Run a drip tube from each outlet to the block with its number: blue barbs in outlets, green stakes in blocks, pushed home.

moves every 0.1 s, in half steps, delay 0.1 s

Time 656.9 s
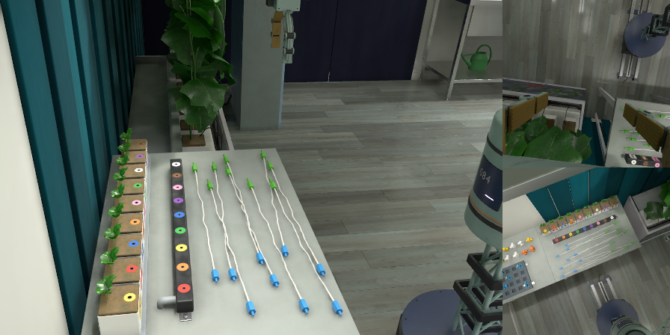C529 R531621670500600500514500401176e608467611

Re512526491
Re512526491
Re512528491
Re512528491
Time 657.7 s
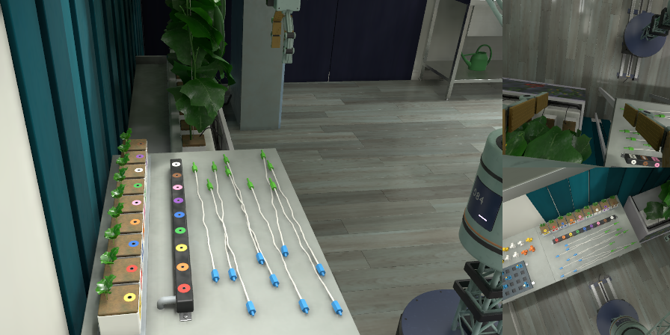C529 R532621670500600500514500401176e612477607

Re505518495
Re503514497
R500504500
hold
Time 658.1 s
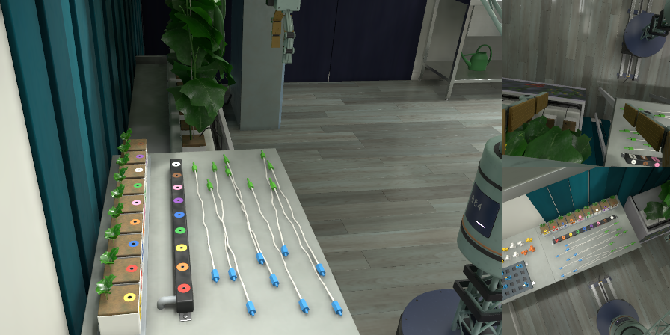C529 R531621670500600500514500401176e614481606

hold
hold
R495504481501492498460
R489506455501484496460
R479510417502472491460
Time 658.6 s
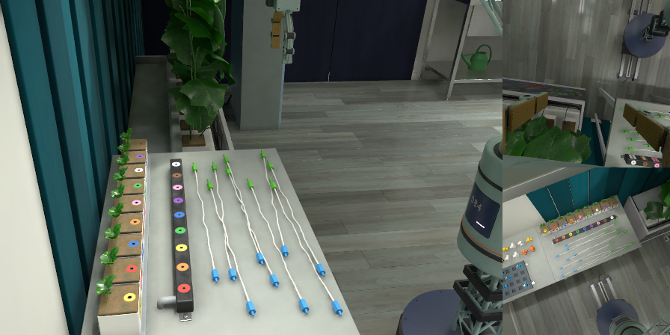C529 R531621667501600500518500402176e613480604

R472514389505462486460
R466518372506454484460
R465520371506452484460
R466522372507454486460
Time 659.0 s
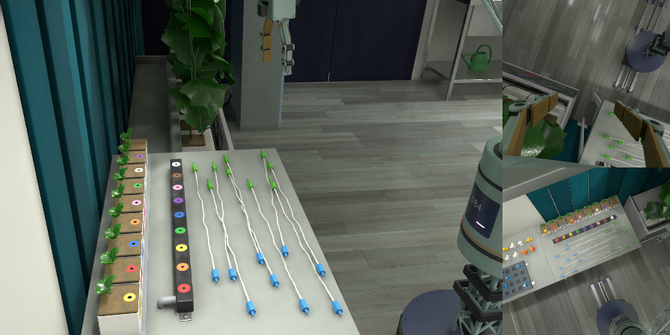C529 R525624644509599506545501411126e605480589

R467526370507454486460
R468528372507454488460
R466530372508454490460
R466530372510454491460
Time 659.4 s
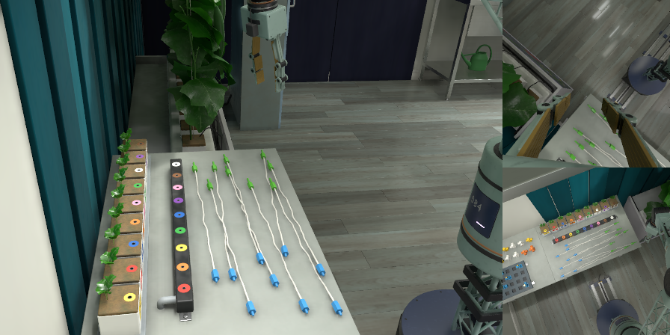C529 R519629621515598515569501428075e599480576

R468534372510454491460
R468538374510454491500
R467538376511454493500
R467538376511454495500
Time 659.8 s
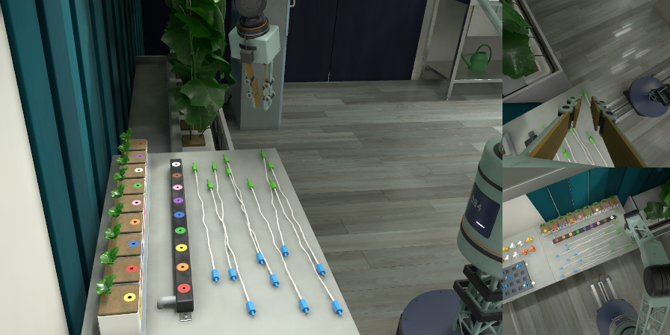C529 R511637591514594530591500459021e589483552

R467540376512454497500
R467542376512454499500
R467544376513454501500
R468542382513456501500
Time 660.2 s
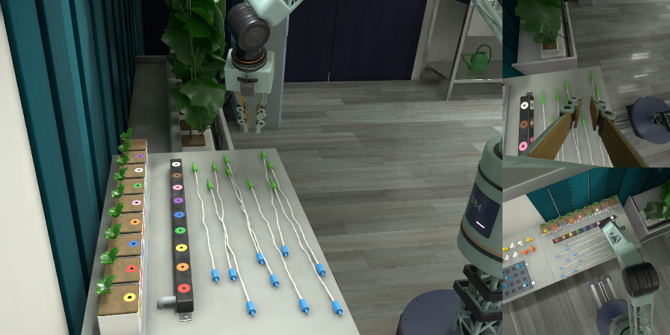C529 R503646565504590543600499492021e584488531

R474542397511460501500
R481530431507472502500
R491514463501484504500
R495506489
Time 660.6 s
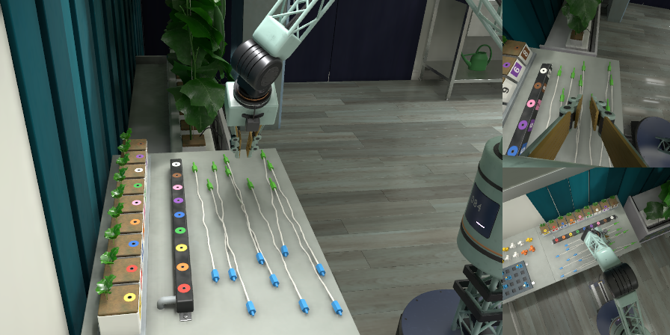C529 R498653546492586550599499517021e582492518

hold
R500500502
hold
R500500500500500500500
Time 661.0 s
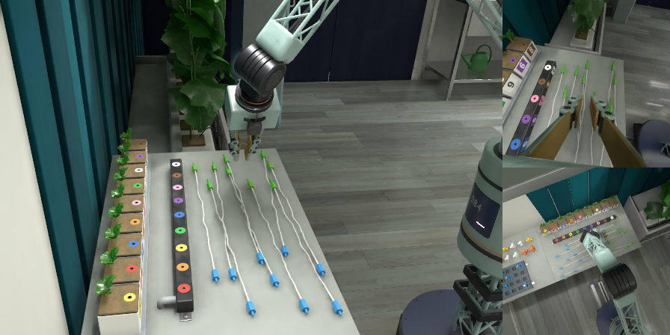C529 R498653545491587549598500518021e583491518

hold
R490504502502500500500
R473512509504500501500
R451526517515500502500
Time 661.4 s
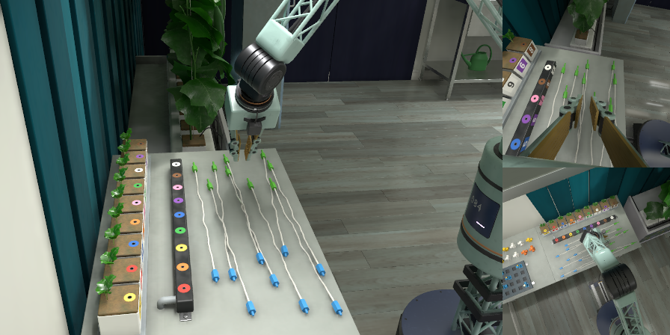C529 R497654546491586550598500518021e581493518

R428536524530500505500
R414544526539500509500
R414548526542500510500
R421550524542498510500
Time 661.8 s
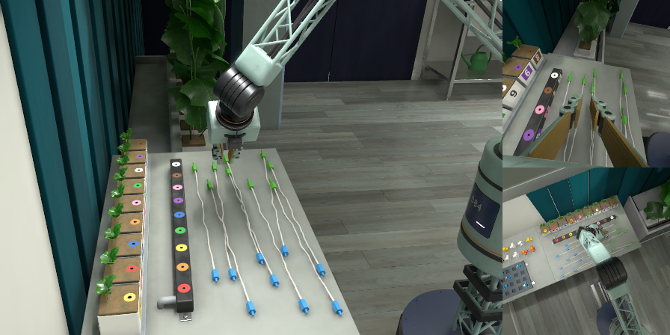C529 R482662551490575565599499517021e566513511

R428554526542496510500
R436558535540496511500
R451554535533496510500
R471536526
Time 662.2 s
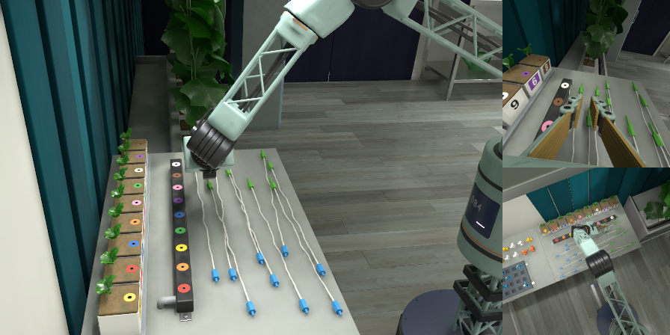C529 R468673558488555582599498516021e553540506

R489518513
hold
hold
R500500500500498502500
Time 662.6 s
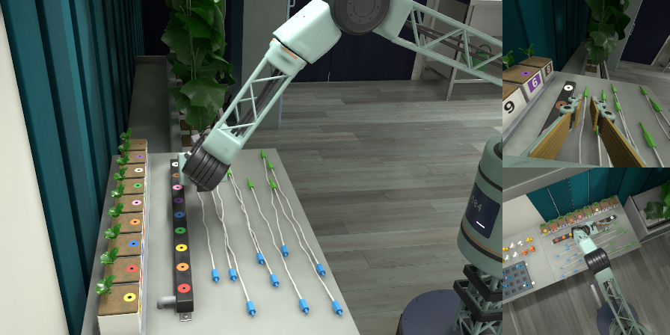C529 R466677560486551585599499517021e551543506

hold
R500500500
R498500509
R494500534
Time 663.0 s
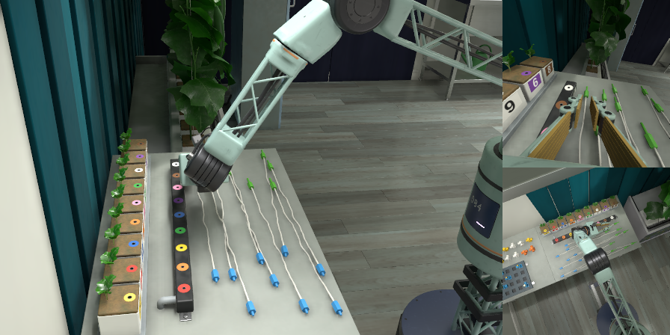C529 R466677560485550585598500518021e551543506

R488506561
R486516569
R488524559
R493528537
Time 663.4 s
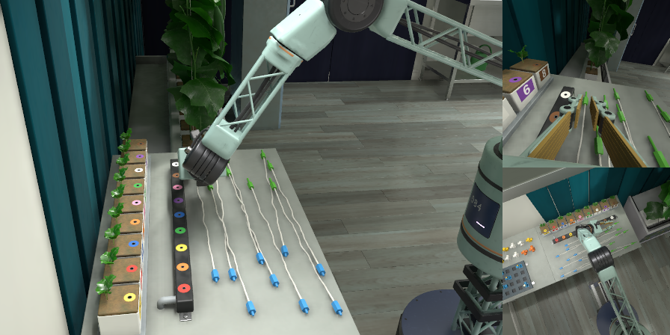C529 R463679572485550585598499517021e549545514

R496526517
hold
R500504500
hold
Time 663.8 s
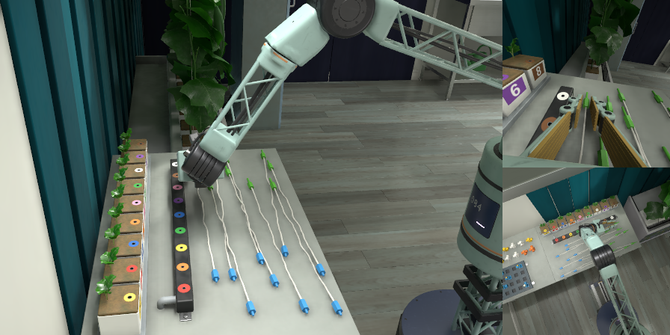C529 R463683576485550585598500518021e548547515

R500502500500500500479
hold
hold
hold
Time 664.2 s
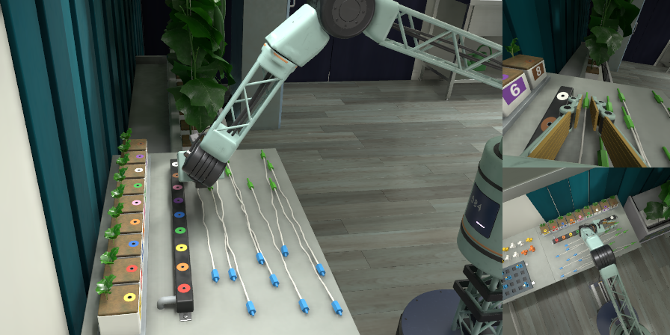C529 R463683576485550585598500518017e547548516

hold
hold
hold
hold
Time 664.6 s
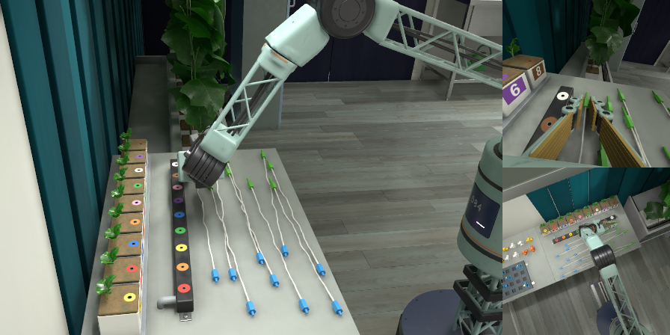C529 R463683576485550585598500518015e547548516

R502486500498502500500
R503470497492506500500
R508452492477514498500
R513442486464524495500
R517434477451534494500
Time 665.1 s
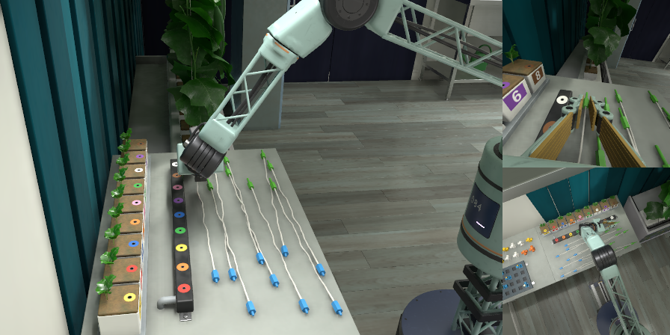C529 R463678575488555583599501514015e550541517

R515430469444538498500
R510428465441538502500
R503428462440538507500
R490432461440538509500
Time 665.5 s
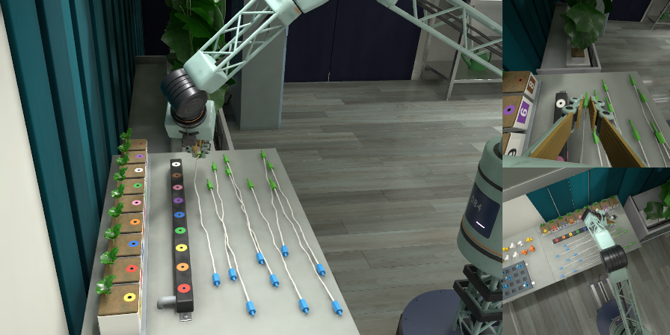C529 R467663569506580559599501489015e556525527

R476436461443536512500
R457446459444536516500
R443456461444538522500
R433470463445538526500
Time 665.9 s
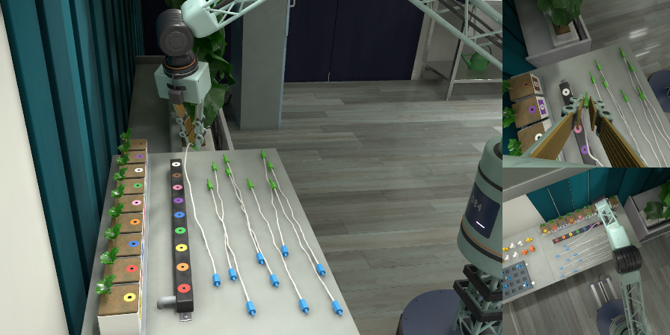C529 R461649559508598519592501460015e561516544

R427482465446536530500
R422492468449536535500
R418500471452536539500
R424506476456534540500
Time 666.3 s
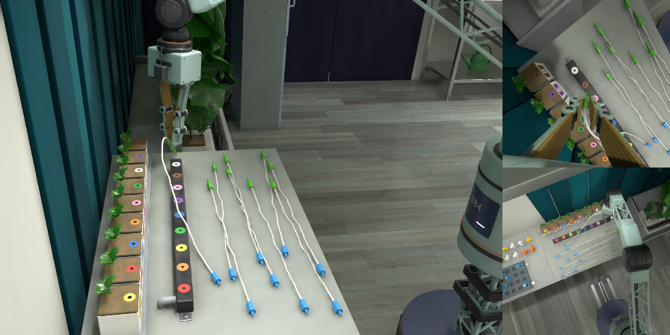C529 R446646552488598486578500437015e563514555

R429512481462532538500
R443516487473526532500
R457518492485516520500
R472518495492508510500
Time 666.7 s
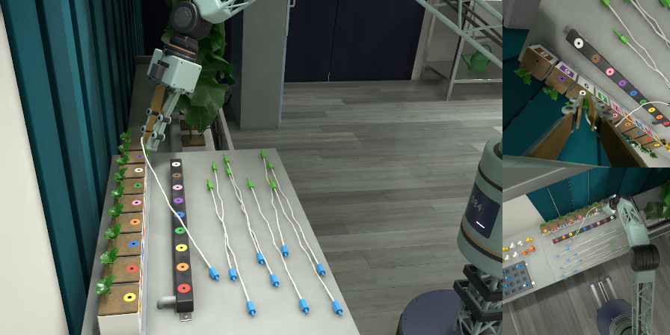C529 R433649548463588470564500423015e564514560

R485512498
hold
hold
hold
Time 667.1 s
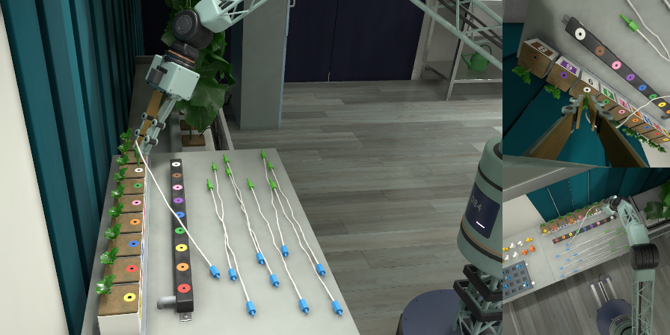C529 R430651548460586468562500422015e563516560

R500502500
R500510500
R500518500
R498520500
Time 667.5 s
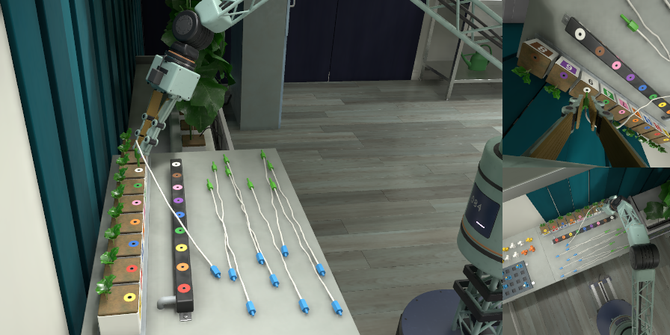C529 R430652548460586469562500422015e562517560

R500518500500500502500
R500524500
R500534500
R498538500
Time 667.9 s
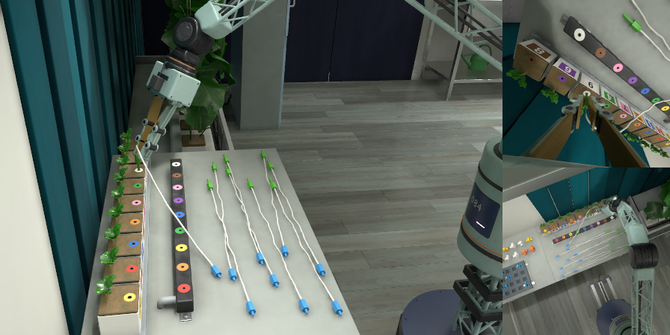C529 R430657548460586469562501422015e561519560

R500538500500500498500
R500536500501500496500
R500532500503500495500
hold
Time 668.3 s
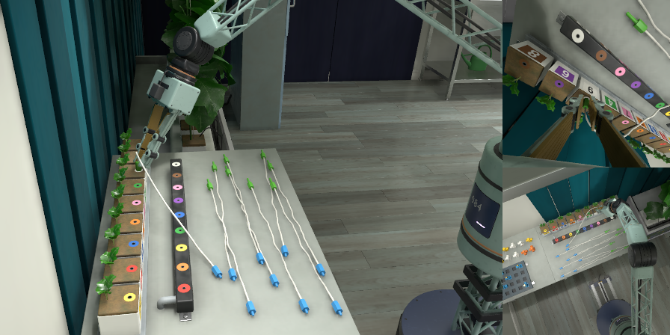C529 R430662548460586468563500422015e559522561

hold
R500514500501500498500
R500506500500500500500
R500504500
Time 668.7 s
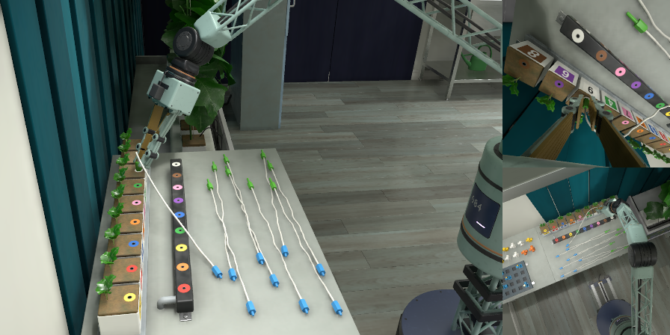C529 R430662548460586468562500422015e559521561

hold
R500502500
hold
R500502500502500500510
R500502500502500500509
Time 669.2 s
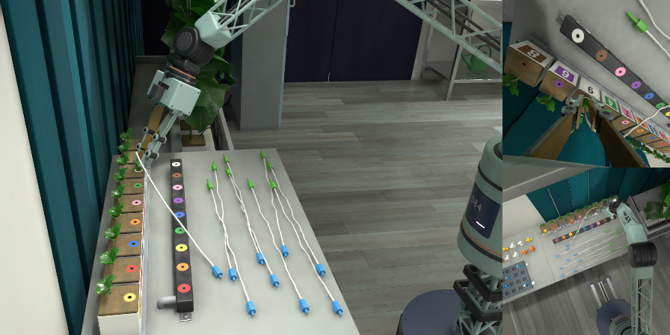C529 R430662548460586468562500422015e559521561

hold
hold
R502496500
R514482505498502499500
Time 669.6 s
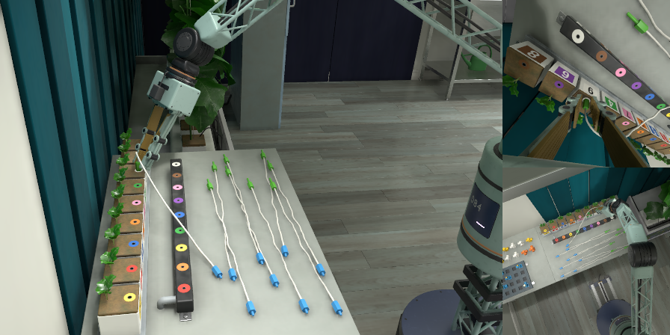C529 R430662548460586469562501422024e560521561

R529468507495504495500
R546458493484516485500
R554462468473528474500
R554478445464534464500
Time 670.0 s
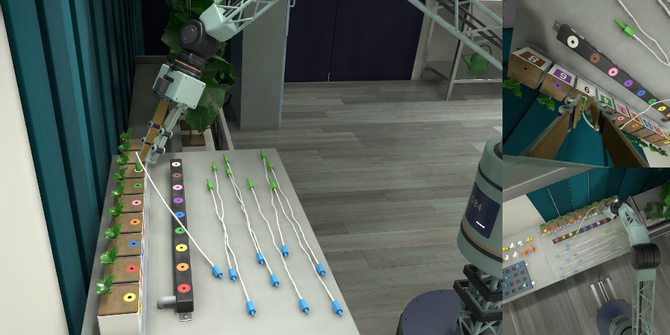C529 R437655547462586465555491417024e564514561

R549494432463534458500
R541510424462532454500
R540514422463532452500
R539520424467530451500
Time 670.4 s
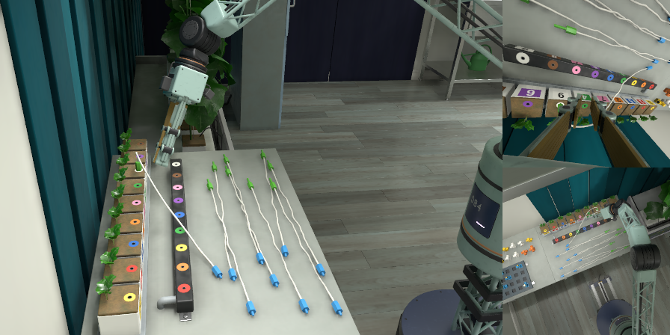C529 R446654533476584451525457413024e562517560

R538520422471528450500
R538522422472528447500
R539526424474528445500
R541526424477526442500
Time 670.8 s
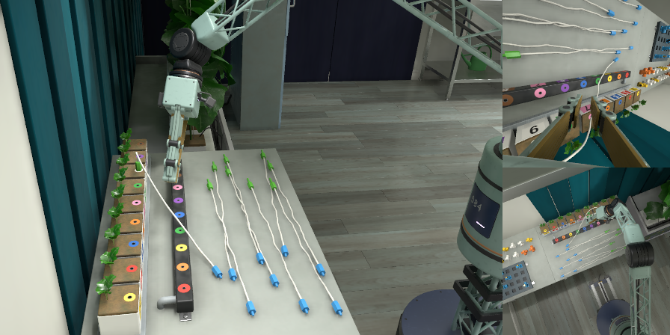C529 R454658517493579439487439422024e556526557

R540526422481524439500
R538526422484524438500
R539528424487522439500
R543526423491520438500
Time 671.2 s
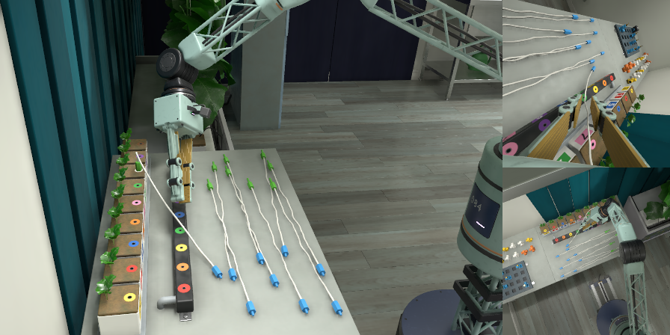C529 R462663501512571430448445435024e549540552

R542528421494518435500
R540528422498514435500
R540530422500512436500
R539538426504508441500
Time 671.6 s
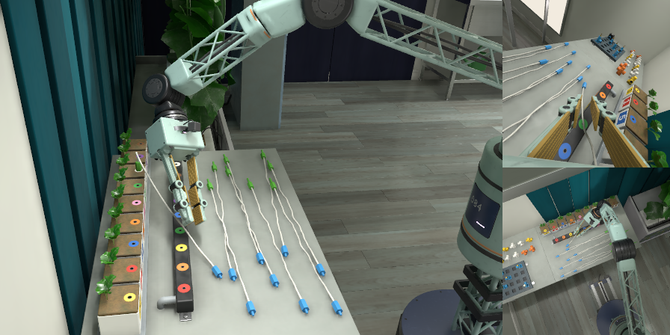C529 R471669485533560427421474444024e542558543

R536540437504506451500
R522536457503504470500
R514522480499502488500
R505508495
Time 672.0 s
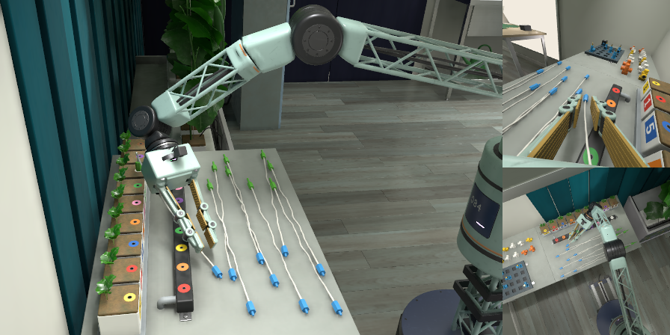C529 R477676474546551428415500447024e539571537

hold
R500502500
hold
hold
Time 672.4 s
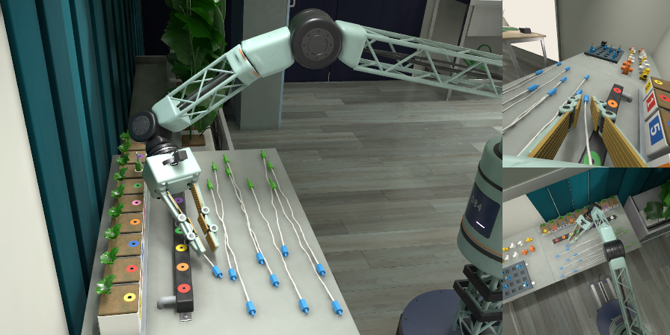C529 R477676474546551427415500447024e539571537

hold
R511502485500502500500
R519504470500504498500
R524512463500506500500
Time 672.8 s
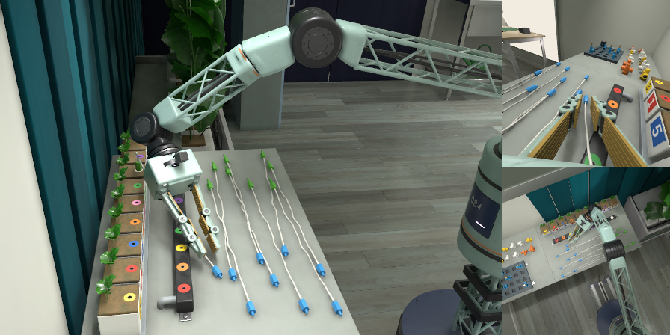C529 R479677471545550426415500448024e539569536

R517520471
R512526481500502500500
R505530488
R503518495
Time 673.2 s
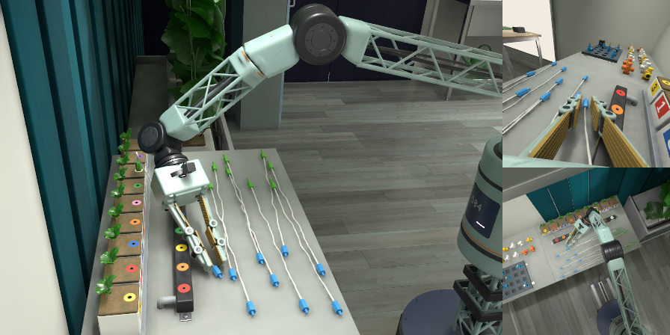C529 R482682466544550425414500450024e539569533

R501504498
hold
R500500500500500500476
hold
